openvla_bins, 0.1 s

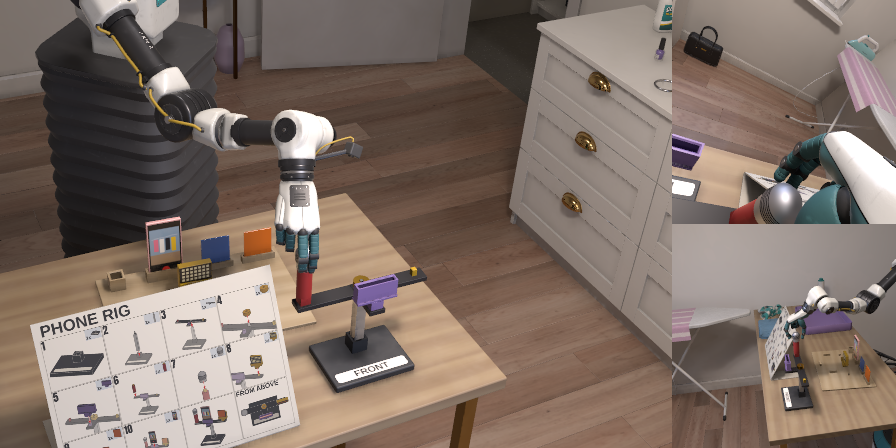R -55 57 1808, -5 81 58, 10 58 -81, 45, tips 15 16 124, 24 76 126, 6 75 125, -10 41 59, -21 40 54. Base. Camera 1373, 5 -81 -58

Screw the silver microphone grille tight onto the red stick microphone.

128 128 128 130 95 105 113 128 128 128 128 128 128 128 128 128 128 128 129 128 127 130 128 128 128
